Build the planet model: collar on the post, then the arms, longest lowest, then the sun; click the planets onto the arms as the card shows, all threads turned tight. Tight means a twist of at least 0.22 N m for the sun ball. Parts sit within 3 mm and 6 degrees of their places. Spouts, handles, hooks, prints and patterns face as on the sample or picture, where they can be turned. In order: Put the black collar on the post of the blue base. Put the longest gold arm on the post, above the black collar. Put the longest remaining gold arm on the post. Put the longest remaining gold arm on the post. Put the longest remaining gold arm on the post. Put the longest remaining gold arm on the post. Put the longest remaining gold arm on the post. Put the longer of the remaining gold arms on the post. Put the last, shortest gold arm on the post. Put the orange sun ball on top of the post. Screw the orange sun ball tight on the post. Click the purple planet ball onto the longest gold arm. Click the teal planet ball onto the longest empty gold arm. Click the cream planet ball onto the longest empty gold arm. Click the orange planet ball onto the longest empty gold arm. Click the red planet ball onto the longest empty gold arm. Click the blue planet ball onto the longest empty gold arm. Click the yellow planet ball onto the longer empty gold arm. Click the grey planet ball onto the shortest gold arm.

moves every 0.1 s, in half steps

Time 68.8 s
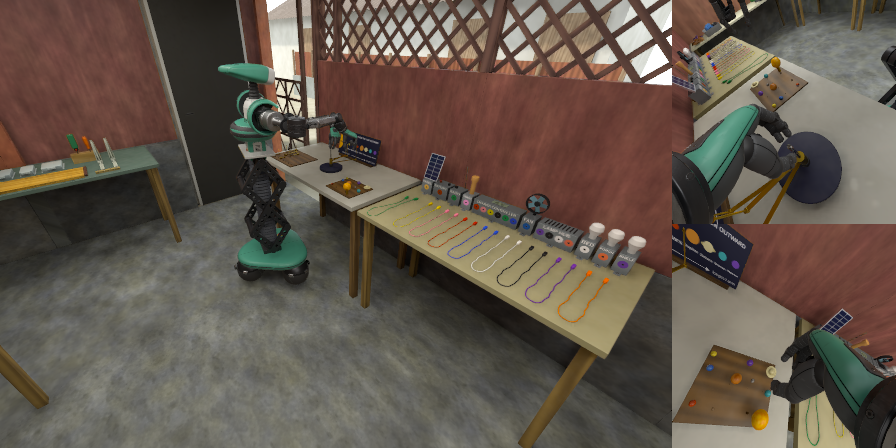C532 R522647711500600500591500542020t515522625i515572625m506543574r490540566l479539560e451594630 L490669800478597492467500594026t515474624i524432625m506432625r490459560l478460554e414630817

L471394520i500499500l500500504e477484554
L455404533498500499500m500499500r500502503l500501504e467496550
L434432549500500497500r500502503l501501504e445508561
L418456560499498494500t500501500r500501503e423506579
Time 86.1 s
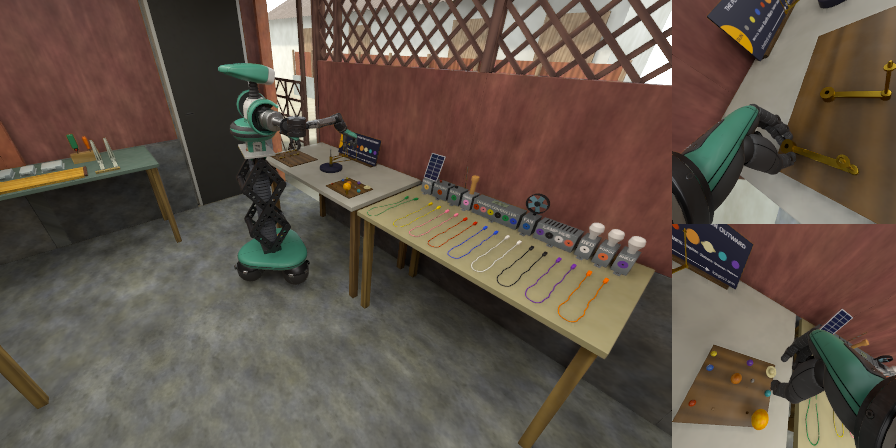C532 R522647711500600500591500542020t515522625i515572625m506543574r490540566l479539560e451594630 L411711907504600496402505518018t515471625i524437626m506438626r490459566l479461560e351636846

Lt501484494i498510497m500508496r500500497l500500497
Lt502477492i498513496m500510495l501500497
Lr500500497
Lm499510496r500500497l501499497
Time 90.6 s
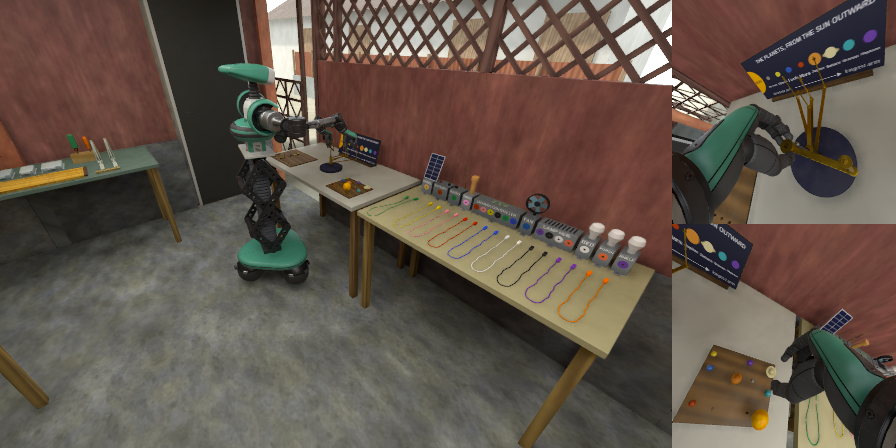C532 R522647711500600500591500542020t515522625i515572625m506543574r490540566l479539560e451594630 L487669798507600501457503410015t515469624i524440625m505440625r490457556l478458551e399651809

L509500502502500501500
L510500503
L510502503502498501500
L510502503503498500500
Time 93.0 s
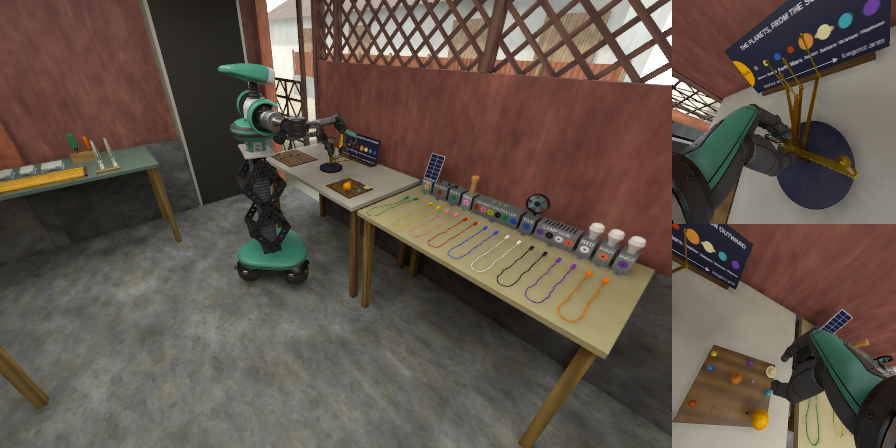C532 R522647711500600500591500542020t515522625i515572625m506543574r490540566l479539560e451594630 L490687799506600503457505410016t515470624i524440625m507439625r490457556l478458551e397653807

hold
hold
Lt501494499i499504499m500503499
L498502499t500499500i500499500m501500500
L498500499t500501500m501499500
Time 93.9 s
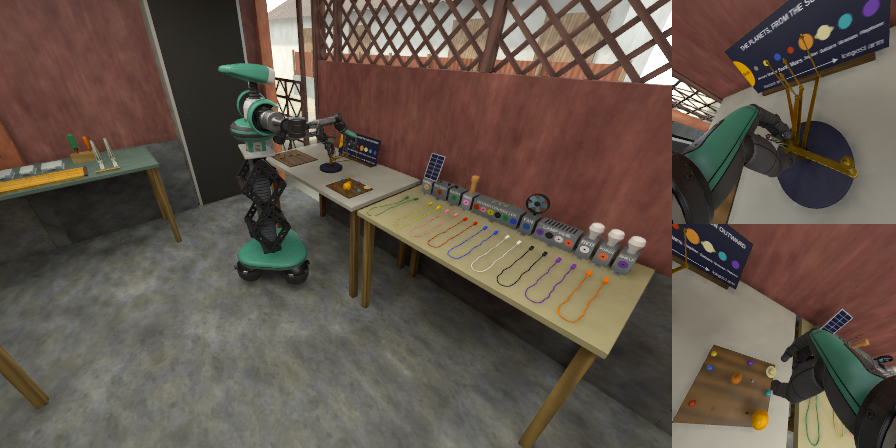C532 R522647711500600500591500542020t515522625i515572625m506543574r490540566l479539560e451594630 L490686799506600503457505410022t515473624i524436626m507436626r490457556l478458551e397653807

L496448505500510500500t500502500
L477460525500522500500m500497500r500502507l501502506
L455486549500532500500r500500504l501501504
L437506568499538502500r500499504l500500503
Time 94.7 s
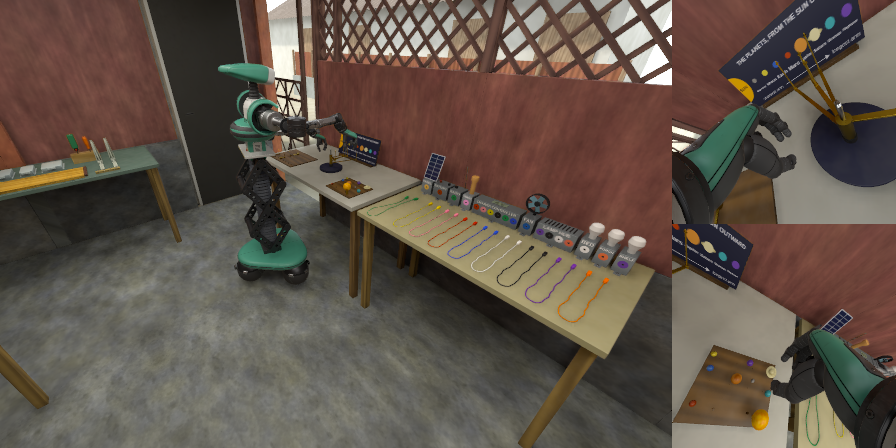C532 R522647711500600500591500542020t515522625i515572625m506543574r490540566l479539560e451594630 L473683818506600500426505433028t515475624i524432626m507431626r490458564l478460558e369652831

L428522576500540500500r500501501
L430522577500540500500
L430522577499540502500r500501501l500501501
L430520577499540502500
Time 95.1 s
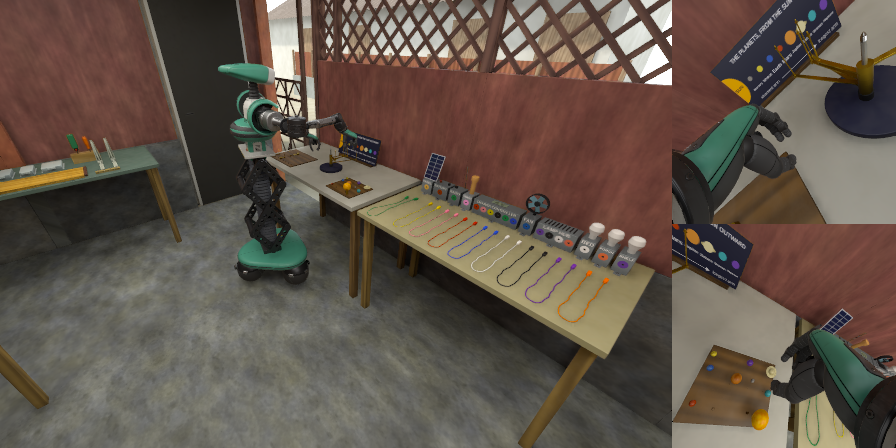C532 R522647711500600500591500542020t515522625i515572625m506543574r490540566l479539560e451594630 L457688835506600498408505460028t515475624i524432626m507431626r490459565l479461559e347638844

L430520577500538500500
L430520577500538500500
L433522577499538502500
L438518573499536502500
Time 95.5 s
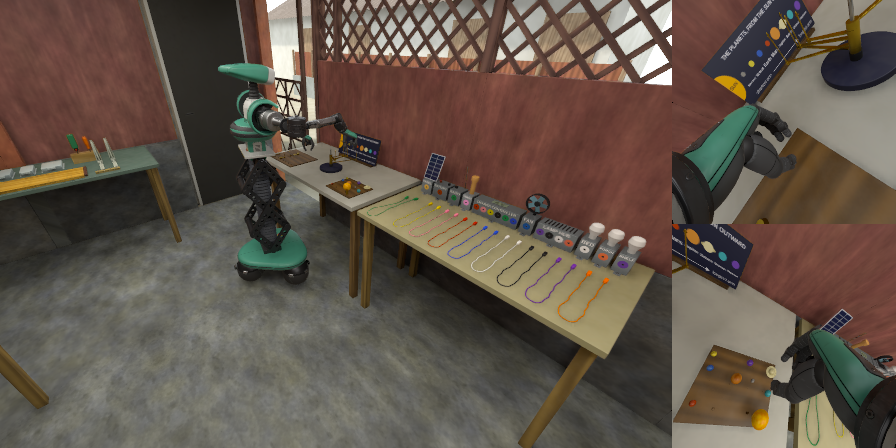C532 R522647711500600500591500542020t515522625i515572625m506543574r490540566l479539560e451594630 L444692849505600497401504483028t515475624i524432626m507431626r490460566l478461560e336617852

L442516569500532500500
L441516566500532500500
L441518566500532500500
L444518565500534500500
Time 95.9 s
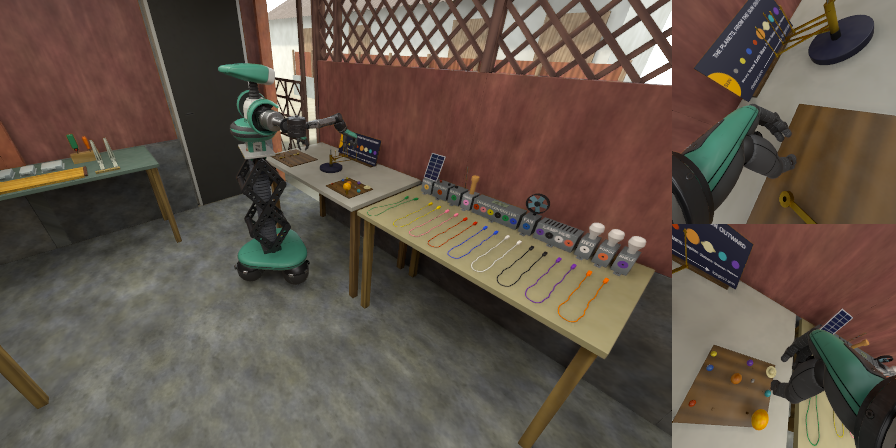C532 R522647711500600500591500542020t515522625i515572625m506543574r490540566l479539560e451594630 L430696865503600496401504510028t515475624i524432626m507431626r490460566l478461560e334606854

L444518563500534500500
L446516560500532500500
L457512547500526500500
L469508532500518500500
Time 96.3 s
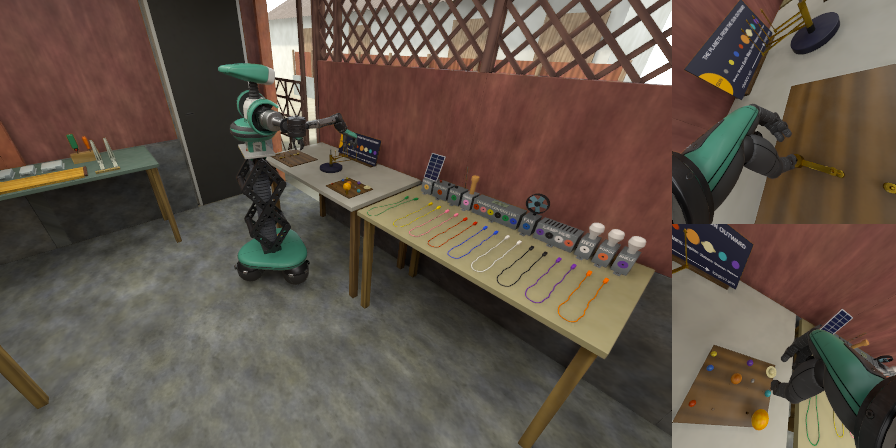C532 R522647711500600500591500542020t515522625i515572625m506543574r490540566l479539560e451594630 L419700877503600496405504531028t515475624i524432626m507431626r490460566l478461560e333610853

L486504514500510500500
hold
hold
L500498500
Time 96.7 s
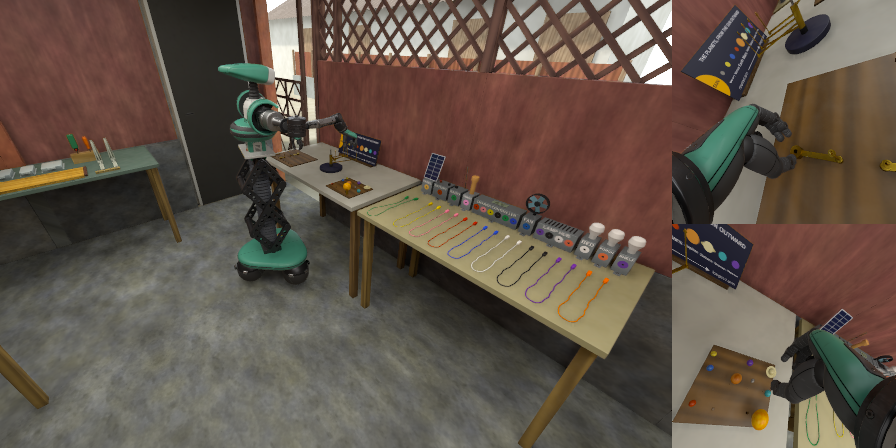C532 R522647711500600500591500542020t515522625i515572625m506543574r490540566l479539560e451594630 L417700879503600495406504535028t515475624i524432626m507431626r490460566l478461560e333612853

hold
hold
hold
L500524503
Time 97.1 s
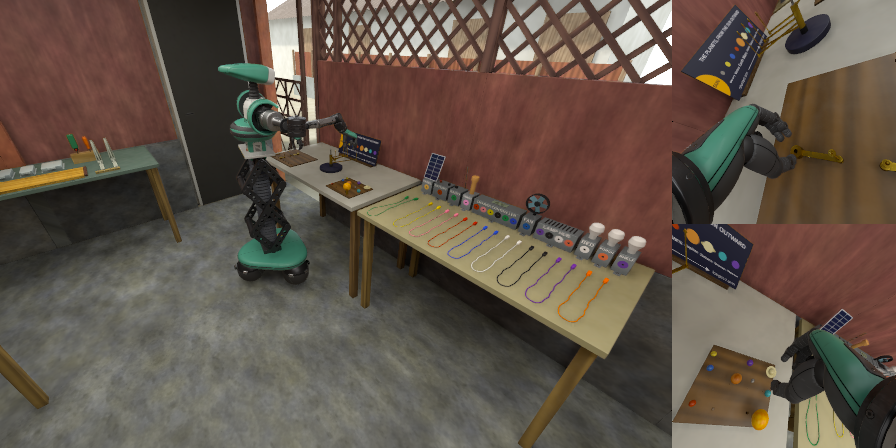C532 R522647711500600500591500542020t515522625i515572625m506543574r490540566l479539560e451594630 L417700879503600495406504535028t515475624i524432626m507431626r490460566l478461560e333612853

L501546506500500497500
L502554504
L500542503
L500524500
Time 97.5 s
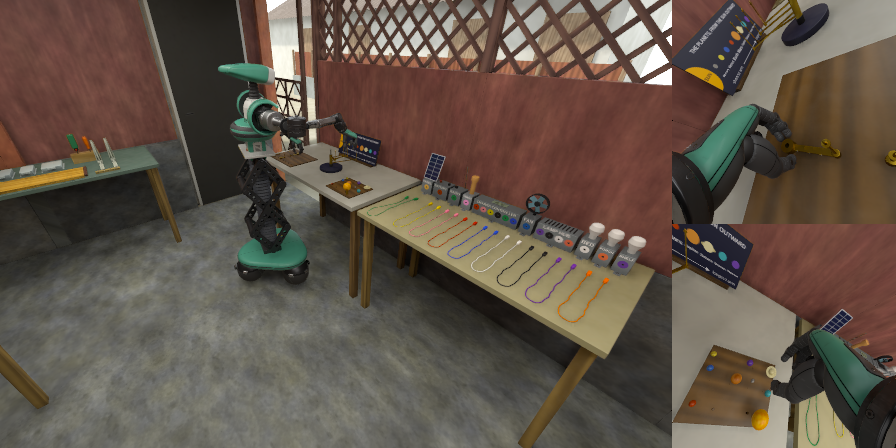C532 R522647711500600500591500542020t515522625i515572625m506543574r490540566l479539560e451594630 L417710880504600495407506535028t515475624i524432626m507431626r490460566l478461560e336622851

hold
hold
Lt500497500i500504500m500504500
Lt501491500i500509500m500509500
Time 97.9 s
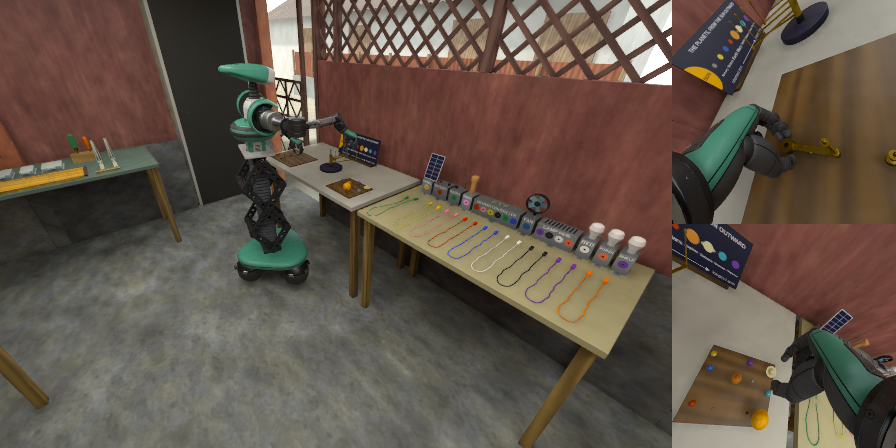C532 R522647711500600500591500542020t515522625i515572625m506543574r490540566l479539560e451594630 L417710880504600495407505535026t514474624i524434626m507433626r490460566l478461560e336622850

Lt501497500i500502500m500502500
Lt501490498i499504499m499504498r500500499l501499499
Lt502484495i498507497m499506497r500500497l501500497
Lt502479493i498511496m499510496
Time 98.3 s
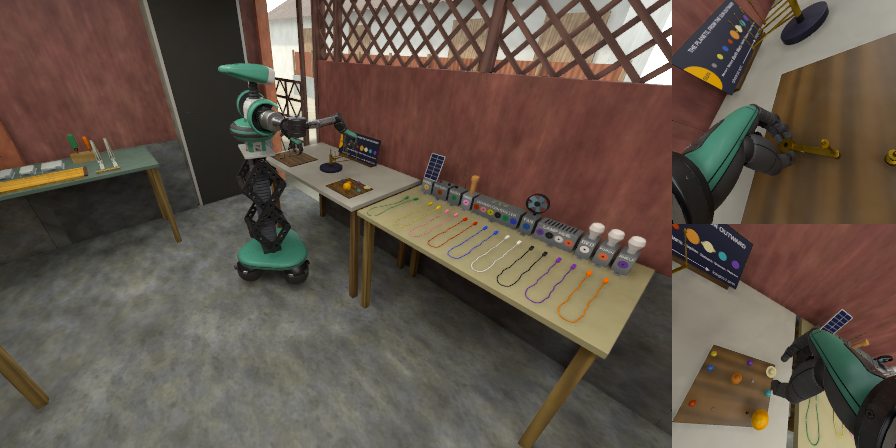C532 R522647711500600500591500542020t515522625i515572625m506543574r490540566l479539560e451594630 L417711880504600495407505535016t515468624i523437625m506437625r490460564l479461558e336622850

Lr500500497l501500497
Lr500500497l501499497
hold
Lr500500497l500500498
Lr500499497l500500498
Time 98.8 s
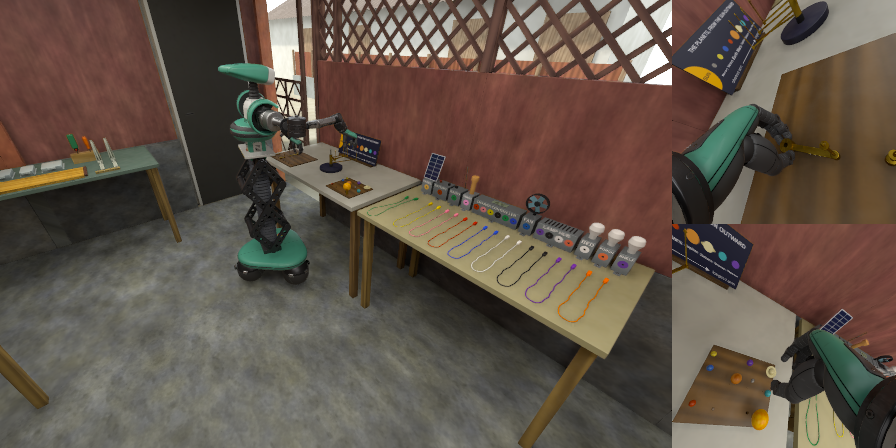C532 R522647711500600500591500542020t515522625i515572625m506543574r490540566l479539560e451594630 L417711880504600495407505535015t515468624i523437625m506438625r490460561l479460554e336622850

L501496498500498500500
L509480492499494502500
L521464481497488503500t501482494r500499498l500499498
L536456462499478502500
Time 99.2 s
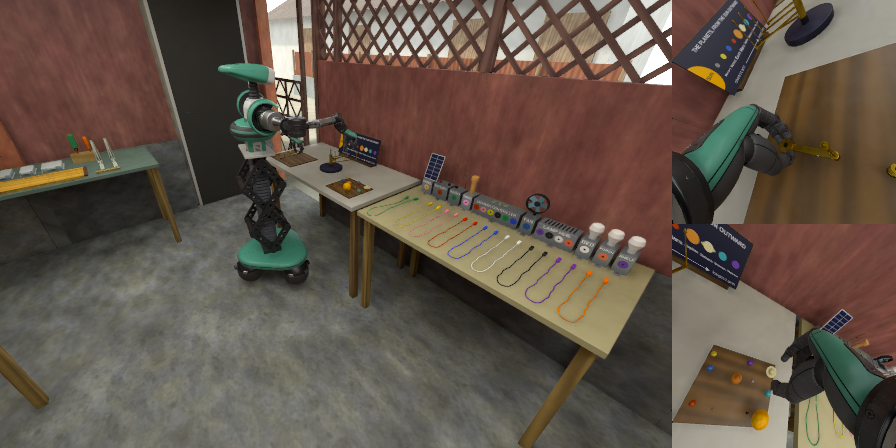C532 R522647711500600500591500542020t515522625i515572625m506543574r490540566l479539560e451594630 L419707878503600495405505531015t515468624i523437625m506438625r490459558l479460552e335619851

L547458445499468502500
L552462439500464500500r499499499l500499499
L554462440498464499500
L552464442498466499500
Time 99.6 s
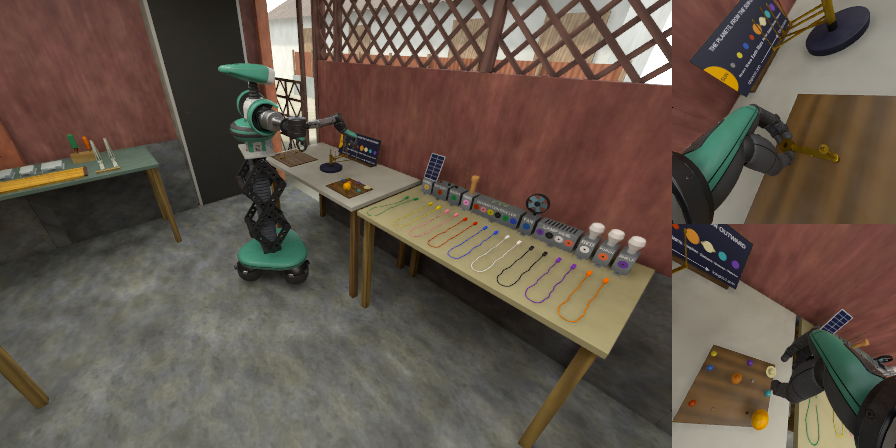C532 R522647711500600500591500542020t515522625i515572625m506543574r490540566l479539560e451594630 L429699867503600496400504508015t514468624i523438625m506438625r490458556l478459551e334609854

L551464444498466499500
L552464442498466499500
L555464439498464499500
L559462440500462500500
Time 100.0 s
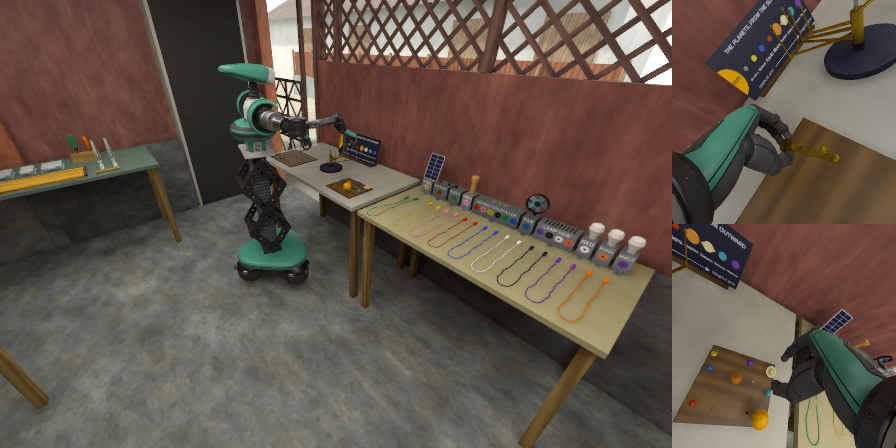C532 R522647711500600500591500542020t515522625i515572625m506543574r490540566l479539560e451594630 L439693857505600496401504487015t514468624i523438625m506438625r490458556l478458551e336611854

L562460440500460500500
L562458440501460498500
L559460440501460498500
L559458440500460500500
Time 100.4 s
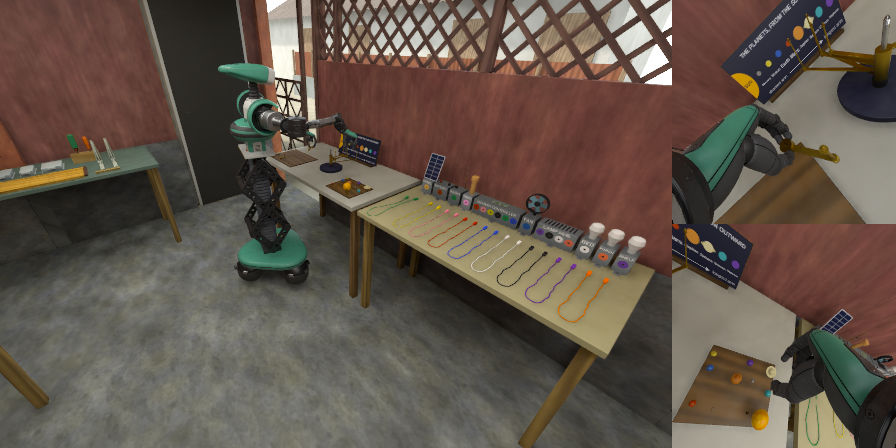C532 R522647711500600500591500542020t515522625i515572625m506543574r490540566l479539560e451594630 L453683842506600497410505457015t514468624i523438625m506438625r490458556l478458551e343628850

L559460437500460500500
L559462437500460500500
L559462437500462500500
L559460437502462501500
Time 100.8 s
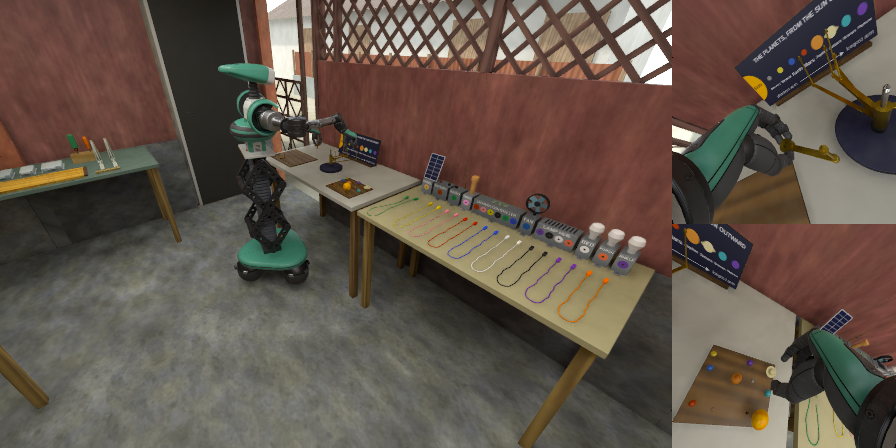C532 R522647711500600500591500542020t515522625i515572625m506543574r490540566l479539560e451594630 L465675829507600499425504433015t514468624i523438625m506438625r490458556l478458551e362644841

L559460437502460501500e617526445
L560462438500460500500
L560462438500462500500
L559462437500462500500
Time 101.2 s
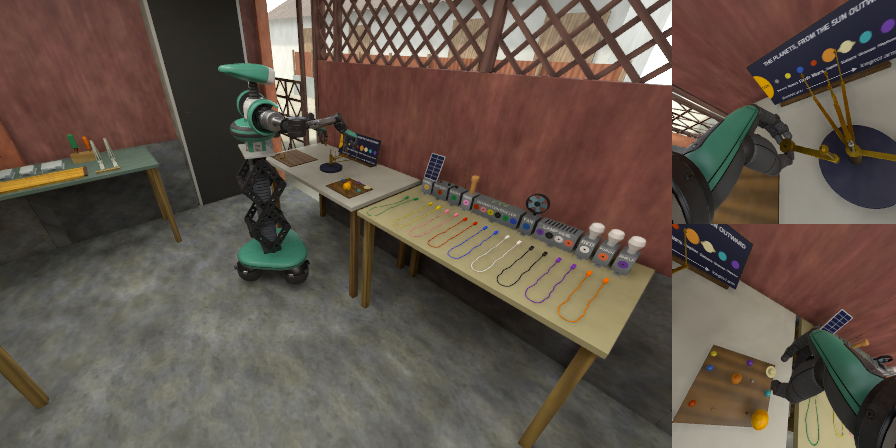C532 R522647711500600500591500542020t515522625i515572625m506543574r490540566l479539560e451594630 L478667816507600501447504415015t514468624i523438625m506438625r490458556l478458551e386647828

L559460437500462500500
L554466443500464500500
L549476452501468498500e570488417
L535492467501472498500e542516385
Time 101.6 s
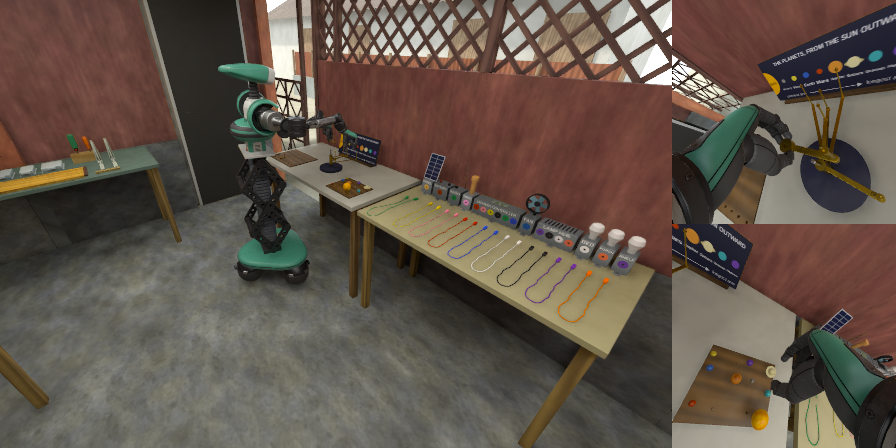C532 R522647711500600500591500542020t515522625i515572625m506543574r490540566l479539560e451594630 L488660806506600502468504405015t514468624i523438625m506438625r490458556l478458551e405644812

L515514481500478500500
L501528493499484502500
L499520502e500500500
hold
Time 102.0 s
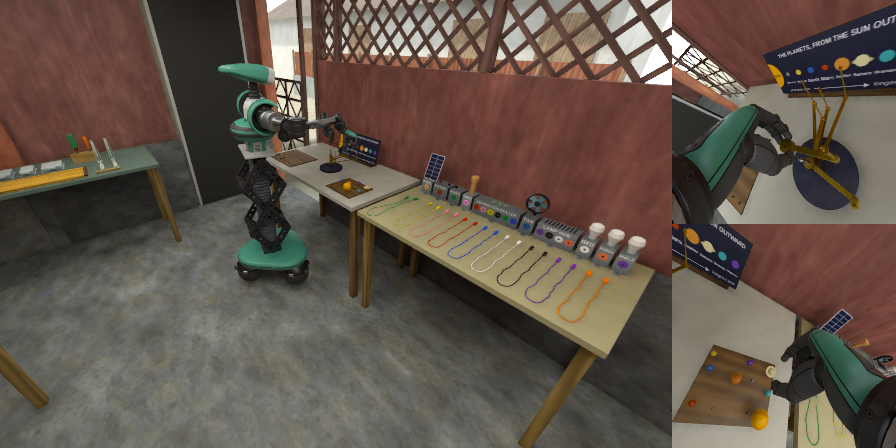C532 R522647711500600500591500542020t515522625i515572625m506543574r490540566l479539560e451594630 L491663802506600503482504402015t514468624i523438625m506438625r490458556l478458551e407647801

hold
L499498502500500500500
hold
L500500500
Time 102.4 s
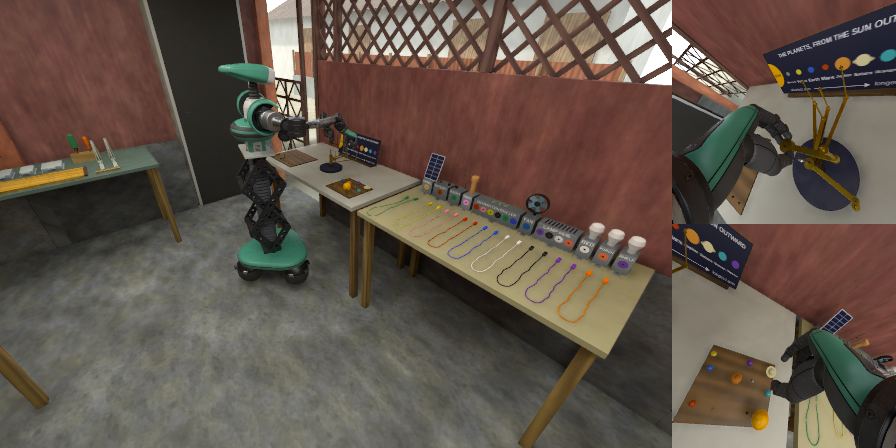C532 R522647711500600500591500542020t515522625i515572625m506543574r490540566l479539560e451594630 L491663802506600503482504402015t514468624i523438625m506438625r490458556l478458551e407646802

L500500500
hold
Lt503482494r500499499
hold
hold
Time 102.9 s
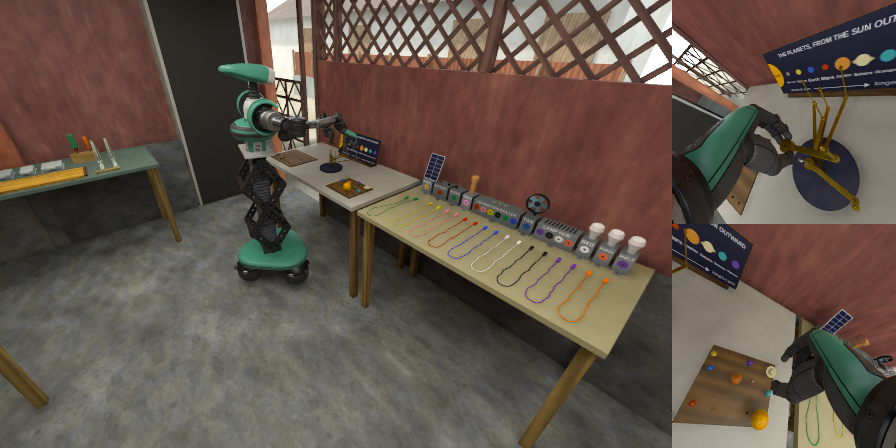C532 R522647711500600500591500542020t515522625i515572625m506543574r490540566l479539560e451594630 L491663802506600503482504402015t514468624i523438625m506438625r490458556l478458551e407646802

L498502496
L497506495502500501500
L496508492
L498508493500500503500
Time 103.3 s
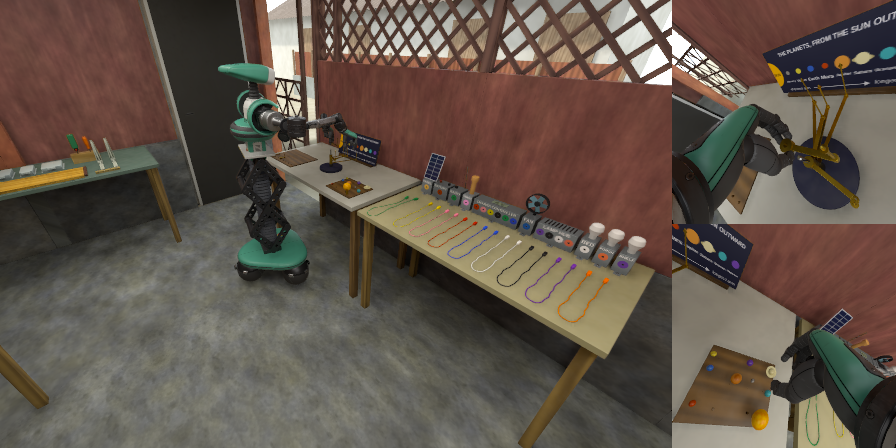C532 R522647711500600500591500542020t515522625i515572625m506543574r490540566l479539560e451594630 L491664801505600504482505402015t514468624i523438625m506438625r490457556l478458551e407647801

L498508493500500503500
L498508493
L496508492502500501500
L496508492
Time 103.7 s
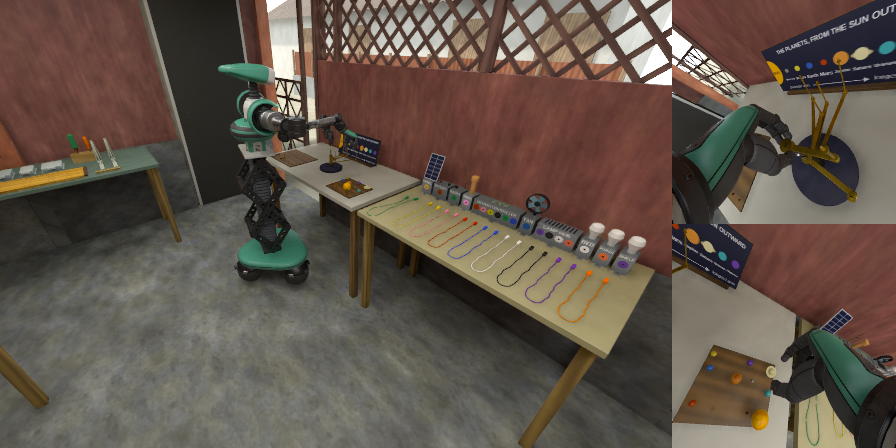C532 R522647711500600500591500542020t515522625i515572625m506543574r490540566l479539560e451594630 L491666800504600504482505402015t514468624i523438625m506438625r490457556l478458551e407647800

L497510495502500501500
L498510496
L498510499
L500510500
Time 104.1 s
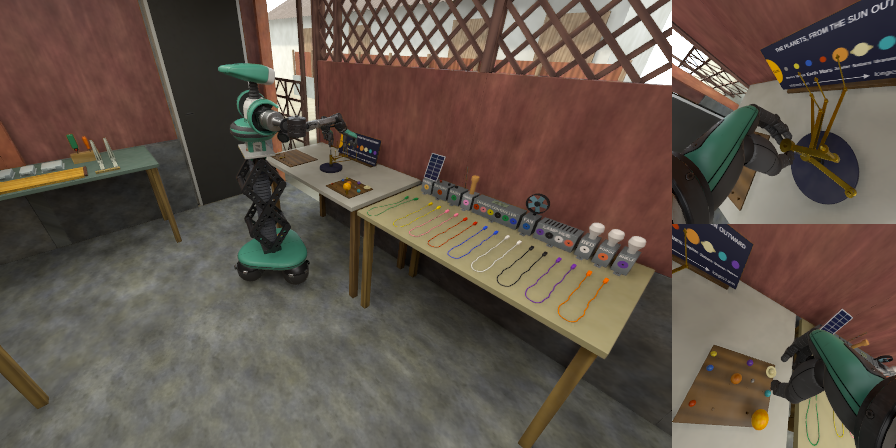C532 R522647711500600500591500542020t515522625i515572625m506543574r490540566l479539560e451594630 L490668799503600505482506402015t514468624i523438625m506438625r490457556l478458551e406648799

L499512502
L500510500
L500510500
L500510500
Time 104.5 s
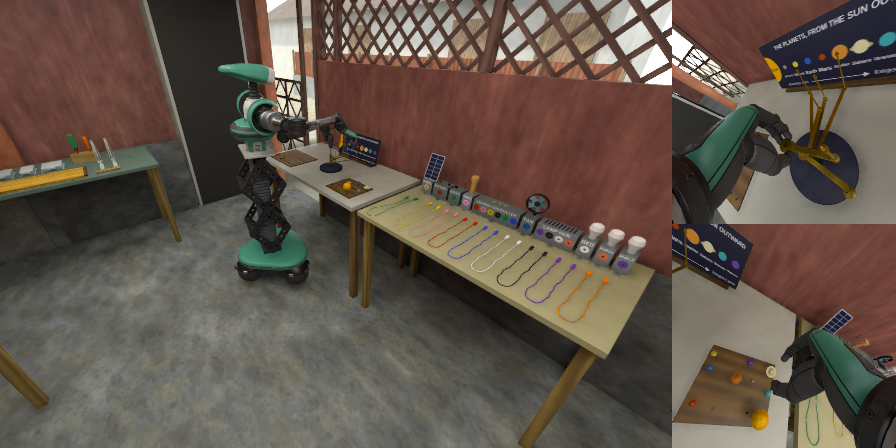C532 R522647711500600500591500542020t515522625i515572625m506543574r490540566l479539560e451594630 L490670799503600505482505402015t514468624i523438625m506438625r490457556l478458551e406648799

L500512500
L499512502
L499512502
L499510502
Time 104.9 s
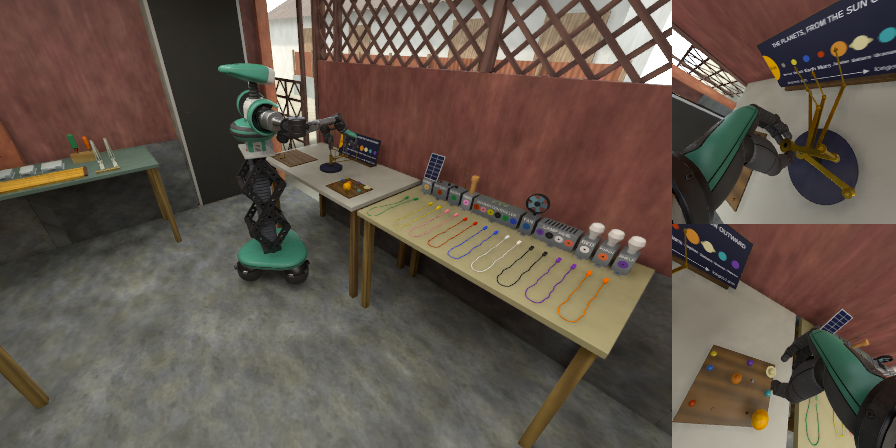C532 R522647711500600500591500542020t515522625i515572625m506543574r490540566l479539560e451594630 L490673799503600505482505402015t514468624i523438625m506438625r490457556l478458551e405649799

hold
hold
hold
L499526502t503484495
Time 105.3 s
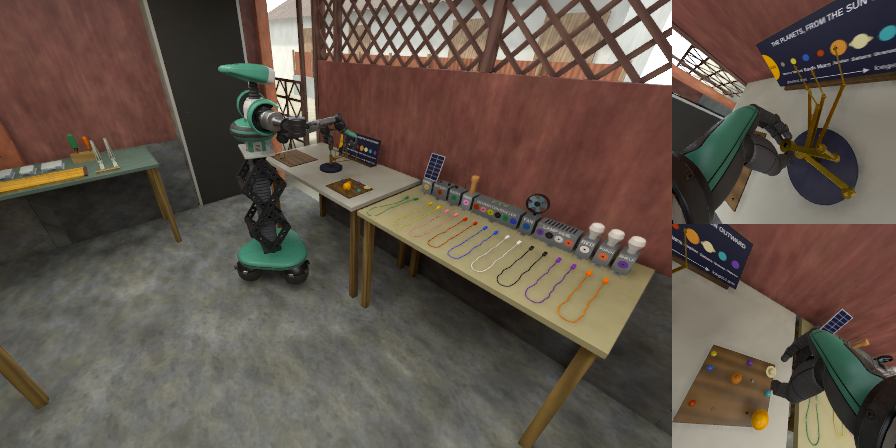C532 R522647711500600500591500542020t515522625i515572625m506543574r490540566l479539560e451594630 L490674799503600505482505402015t514468624i523438625m506438625r490457556l478458551e405649799

L499550502t502486496i499508498m500507498
L499556502t502487496i499507498m500506498
L500544500t501488496m500505498
L500526500t501488497i499506498m500504498
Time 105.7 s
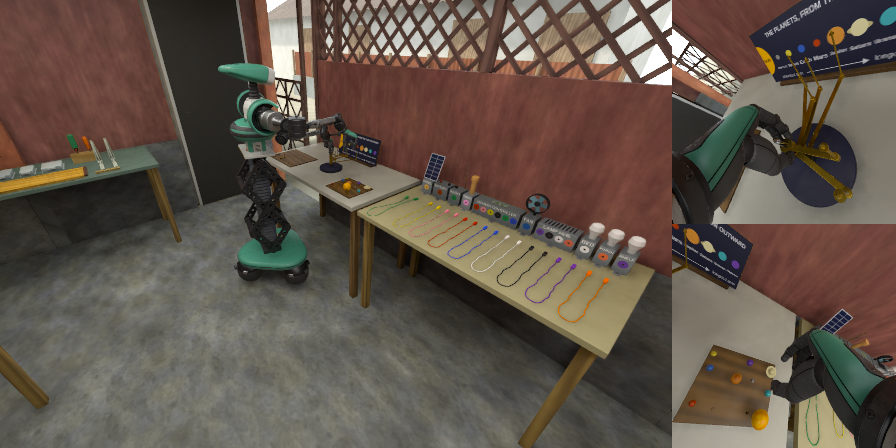C532 R522647711500600500591500542020t515522625i515572625m506543574r490540566l479539560e451594630 L490683799503600505482505402016t515469624i524438625m506438625r490457556l478458551e403651798

Lt501489497
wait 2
L499504502t501492498i499504499m500503499
L499502502t500497500i500501500m500501500
Lt500501500i500499500m500499500
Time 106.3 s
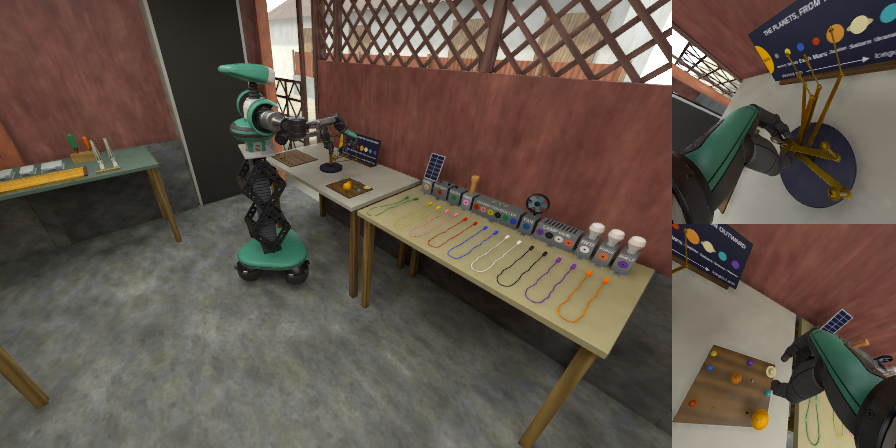C532 R522647711500600500591500542020t515522625i515572625m506543574r490540566l479539560e451594630 L490684799503600505482506402017t515470624i524437625m506438625r490457556l478458551e402652798

L500500500t500501500i500499500m500499500
L500496500t500501500i500498500m500498500
L497486500t500502500i500497500m500497500
L485468503t500503500i500497500m500497500
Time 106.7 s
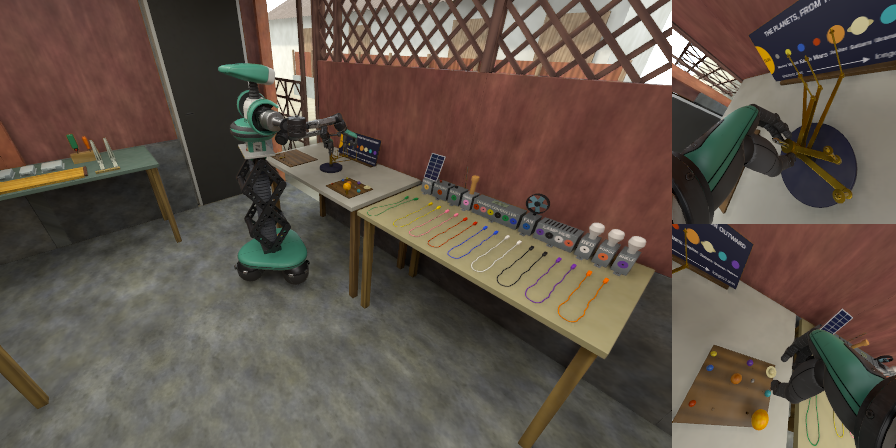C532 R522647711500600500591500542020t515522625i515572625m506543574r490540566l479539560e451594630 L490682799503600505482505402022t514472624i524435625m506435625r490457556l478458551e402652798

L468456508500498500500
L443462523500488500500i500498500m500498500r500501502l500501502
L423476538500478500500r500501504l500501503e449540477
L410498551500470500500m500498501r500503505l501502506e432552437
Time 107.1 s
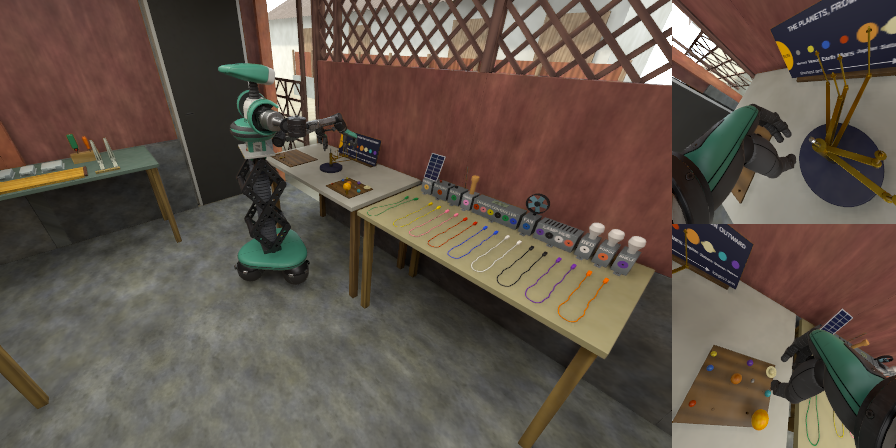C532 R522647711500600500591500542020t515522625i515572625m506543574r490540566l479539560e451594630 L477676804504600505492505400026t514474624i524432625m506433625r490458558l478459553e396656799

L402514557502464501500t501501500i500499500r500501506l500500504e429548429
L402520560503462503500l500500502e435534444
L402522560503462503500r500500504l500500502e440526456
L404522558502462501500e444520465
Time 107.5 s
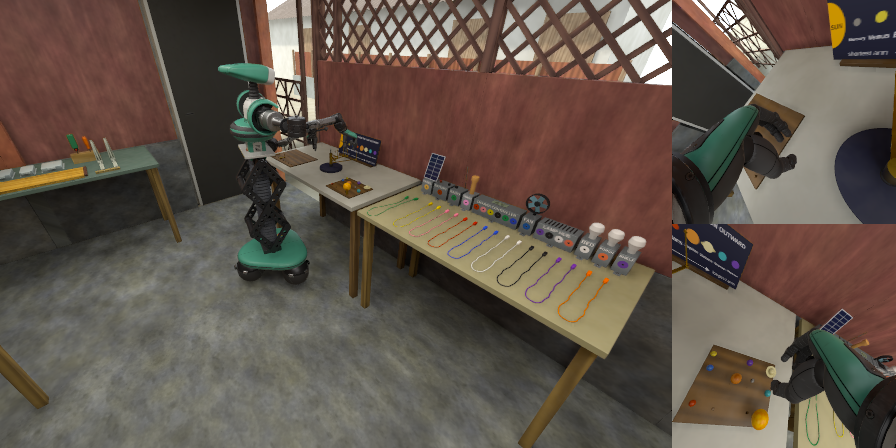C532 R522647711500600500591500542020t515522625i515572625m506543574r490540566l479539560e451594630 L460679815502600505514505401028t515475624i524432625m506432625r490460564l478460556e382664787

L404522558502462501500r500500502e447518473
L404520558502462501500l501500502e451514478
L404520558502462501500r500500501e453510482
L405520560502464501500e455506486
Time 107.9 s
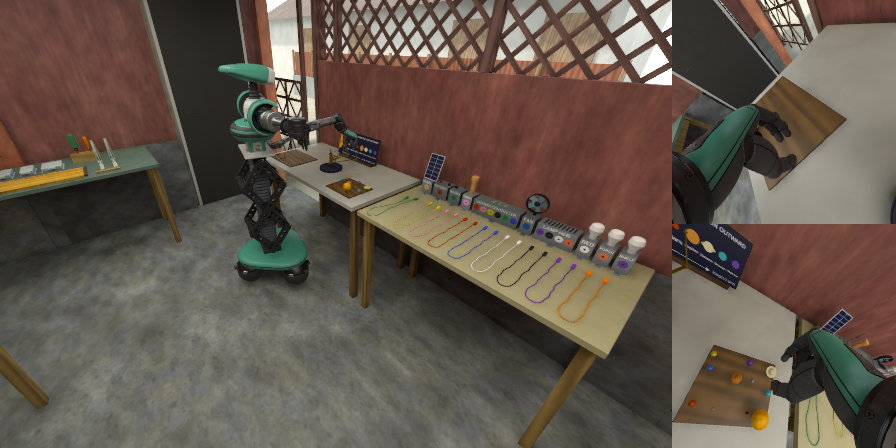C532 R522647711500600500591500542020t515522625i515572625m506543574r490540566l479539560e451594630 L437684828500600506543505410028t515475624i524432625m506432625r490460566l479460559e372667782

L405522560502464501500l500501501
L404522561502462501500
L404520558502462501500
L404520558502464501500
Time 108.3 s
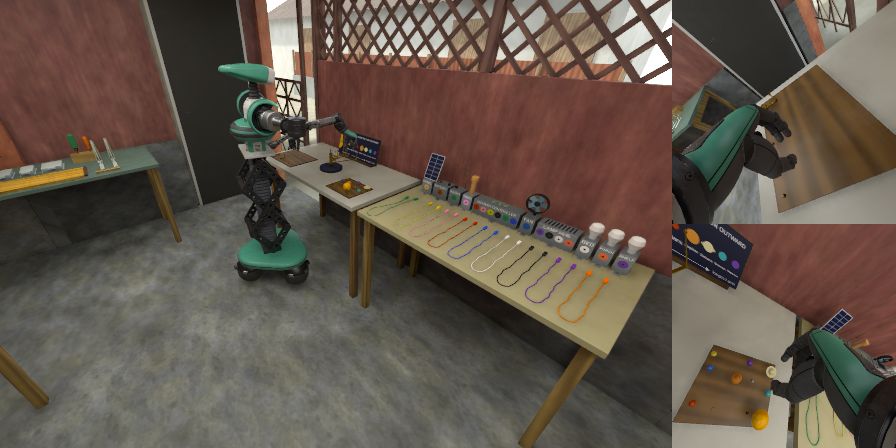C532 R522647711500600500591500542020t515522625i515572625m506543574r490540566l479539560e451594630 L420688839499600506562505422028t515475624i524432625m506432625r490460566l478461560e363668781

L406520558502464501500
L406520558500462500500e474502510
L405518560500462500500e473502517
L405518560502464501500e475502521
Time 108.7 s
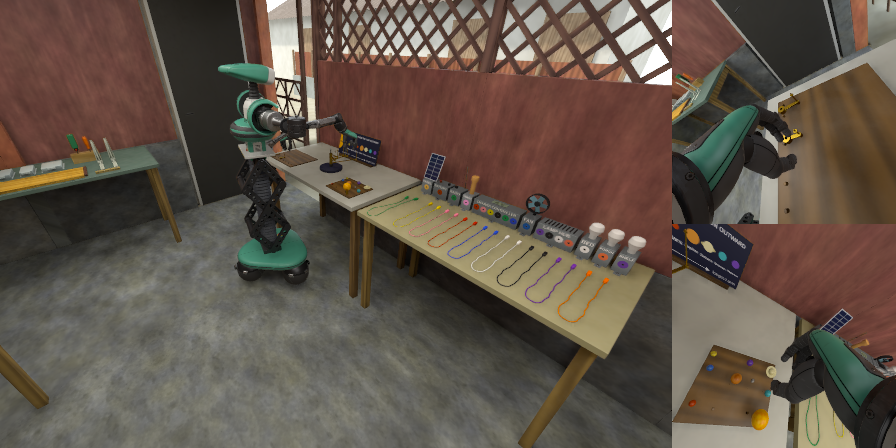C532 R522647711500600500591500542020t515522625i515572625m506543574r490540566l479539560e451594630 L398693853497600505583505444028t515475624i524432625m506432625r490460566l478461560e357668782

L405520560502464501500e478500521
L405520557502464501500e485500521
L406518558502464501500e495500519
L412516555500466500500e506500518
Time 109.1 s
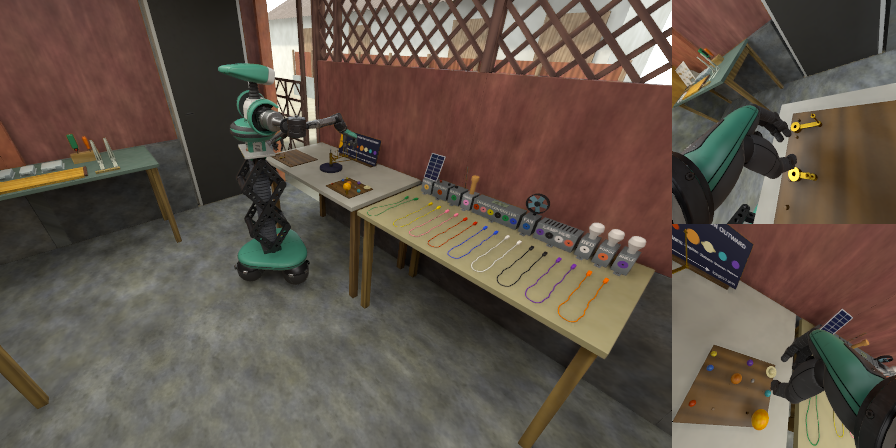C532 R522647711500600500591500542020t515522625i515572625m506543574r490540566l479539560e451594630 L378698864495600504594506467028t515475624i524432625m506432625r490460566l478461560e354668786

L421514549500470500500
L438512538502476501500
L459508526502484501500
L479504514
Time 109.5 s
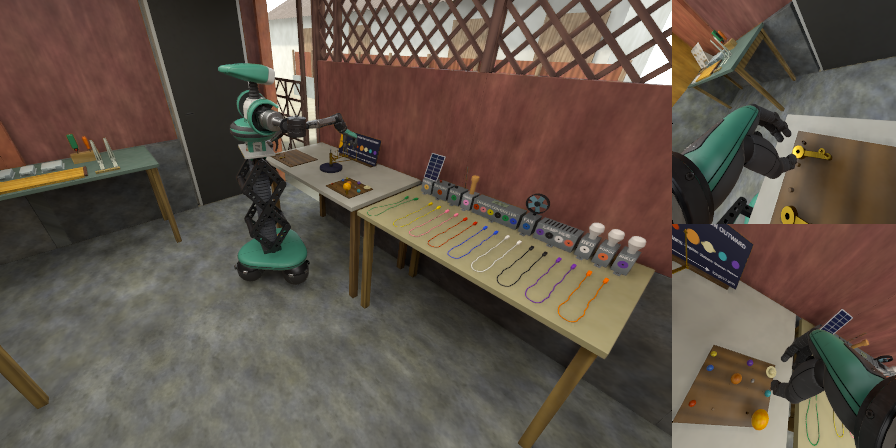C532 R522647711500600500591500542020t515522625i515572625m506543574r490540566l479539560e451594630 L368700871495600503598506481028t515475624i524432625m506432625r490460566l478461560e355668790

L493500505500498500500
hold
hold
hold
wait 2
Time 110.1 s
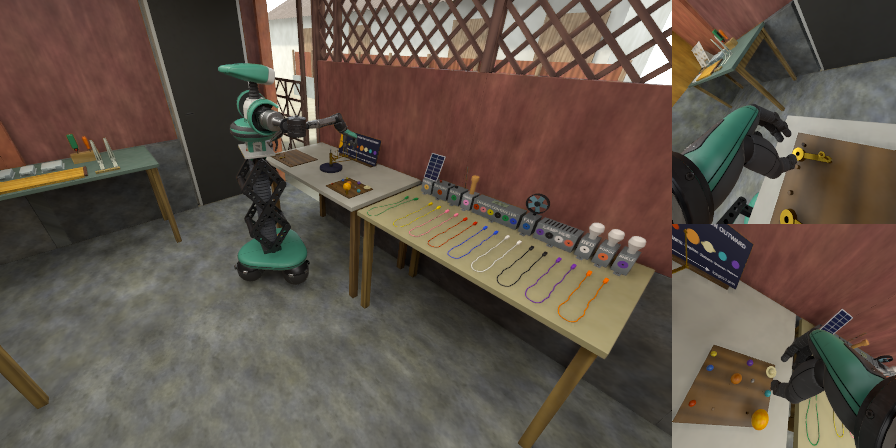C532 R522647711500600500591500542020t515522625i515572625m506543574r490540566l479539560e451594630 L367700871495600503598506482028t515475624i524432625m506432625r490460566l478461560e355668791

L501522498498500499500
L503542497496498499500
L501546498
L500536500498500499500
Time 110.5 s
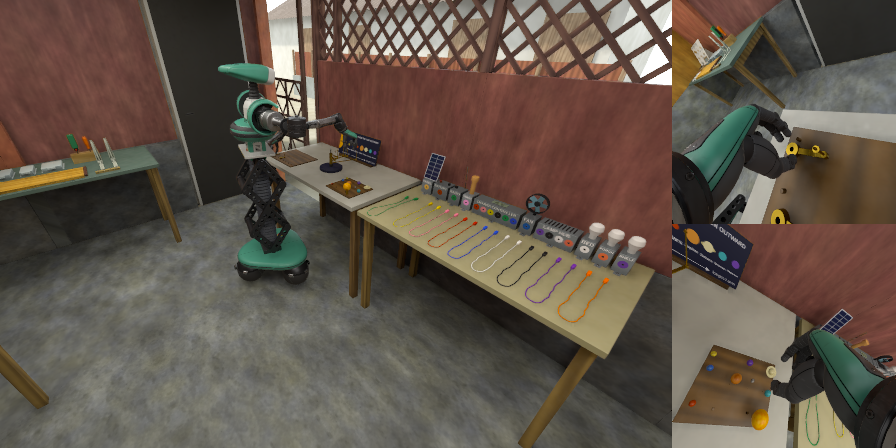C532 R522647711500600500591500542020t515522625i515572625m506543574r490540566l479539560e451594630 L367708871495600501598505482028t515475624i524432625m506432625r490460566l478461560e356668790

L493520502
L485506503
L479498504
L479500504
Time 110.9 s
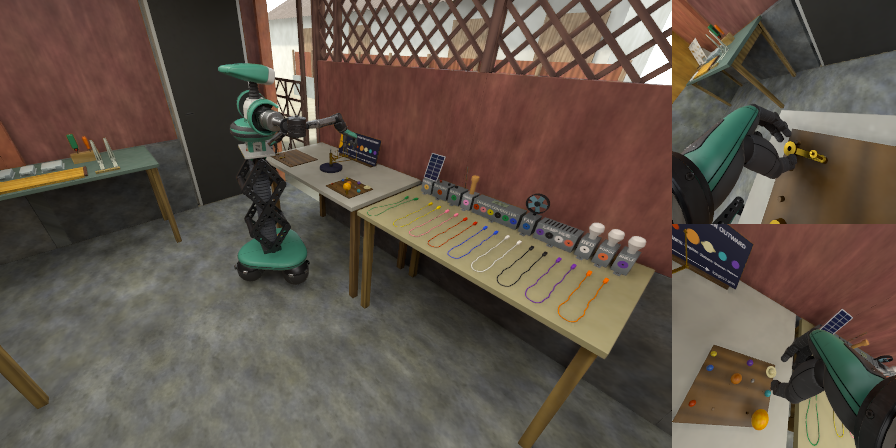C532 R522647711500600500591500542020t515522625i515572625m506543574r490540566l479539560e451594630 L364709872496600501598505482028t515475624i524432625m506432625r490460566l478461560e355668789

L490508502
L503514500
L508510499
hold
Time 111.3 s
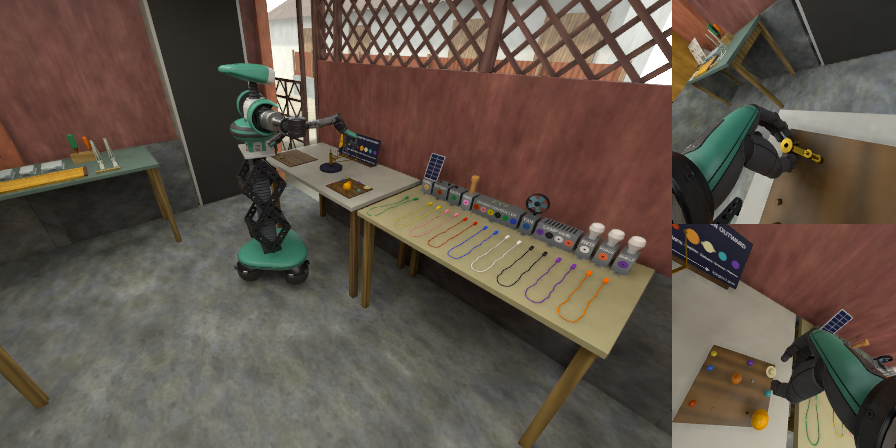C532 R522647711500600500591500542020t515522625i515572625m506543574r490540566l479539560e451594630 L364711872496600501598505482027t515474624i524432625m506432625r490460566l478461560e355668789

hold
Lt500499500i500502500m501503500
Lt500493500i500507500m501509500
Lt500490500i500511500m500511500
Lt500495499i499501500m500502499
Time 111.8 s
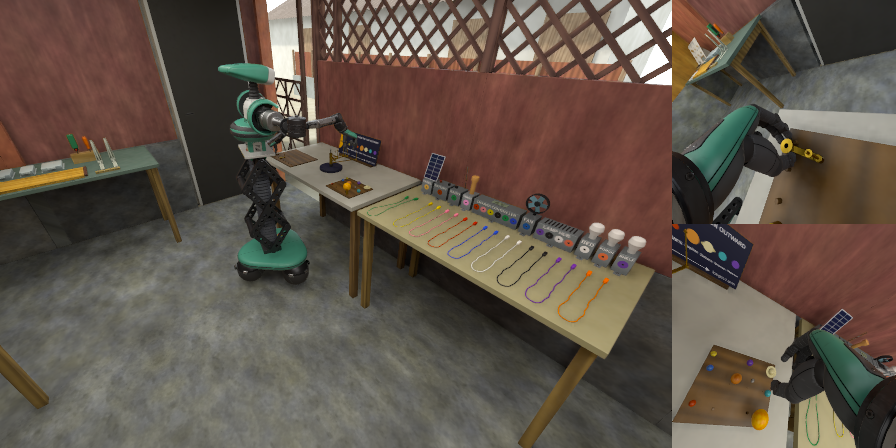C532 R522647711500600500591500542020t515522625i515572625m506543574r490540566l479539560e451594630 L364711872496600501598504482018t515471625i524437625m507438626r490460566l478461560e355668789

Lt501489497i499502499m499503497r500500497l501499498
Lt501483494i498505498m499506496
Li499508497m499509496r500500497l501499497
Lt501484495i499509497m500510496r500500497l501500497
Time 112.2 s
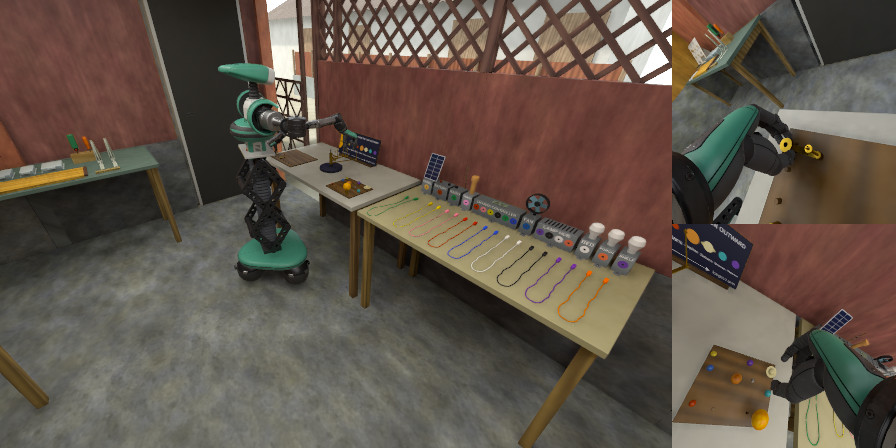C532 R522647711500600500591500542020t515522625i515572625m506543574r490540566l479539560e451594630 L364711872496600501598505482016t516467623i523437625m506437625r490460563l479460557e355668789

Lt501485495r500500497
Lm500509497r500500497l500500498
Lr500500497l500500498
L500496500
